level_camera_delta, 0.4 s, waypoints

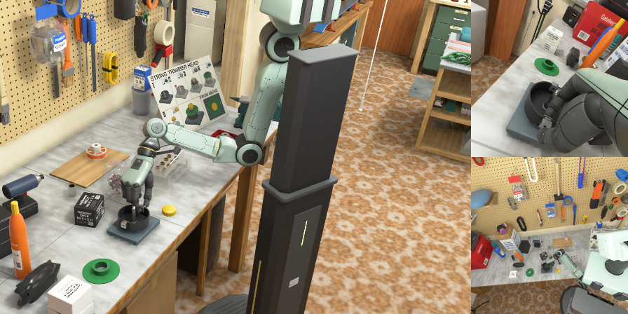R -209 1061 1453, 12 98 -14, -50 -6 -86, 10, tips 19 36 149, 21 77 150, 8 53 86, -13 50 77. Base. Camera 1128, 5 50 86, 100 -10 0

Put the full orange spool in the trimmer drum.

R500484501500500500501t500500500i500500499m500500503r500498503 B500500500
